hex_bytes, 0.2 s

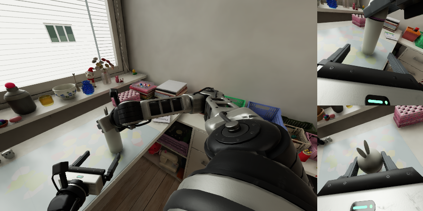R -206 307 381, -61 58 54, 66 0 75, 62. L -209 385 279, 9 21 97, 100 0 -9, 110. Camera 474, 0 51 86, 100 0 0

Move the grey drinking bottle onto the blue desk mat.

7C67FA83380B8007F613B7E77FD828800800800000
